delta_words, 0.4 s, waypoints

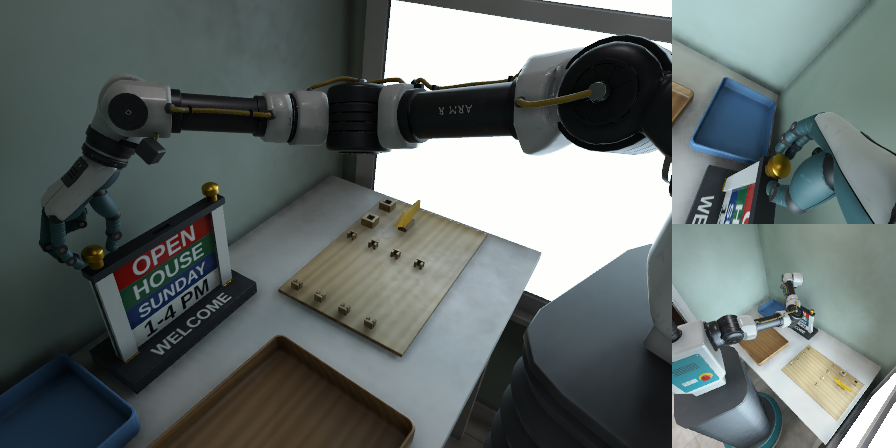R -340 439 531, 0 100 0, -75 0 -66, 34, tips 15 22 124, 24 71 125, 6 72 125, -10 41 66, -21 39 59. Base. Camera 698, 2 58 81, 100 -3 0

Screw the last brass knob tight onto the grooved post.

R left 1 near 2 ccw 18 open 1t500500500i500499500m500500500r500500500l501500500
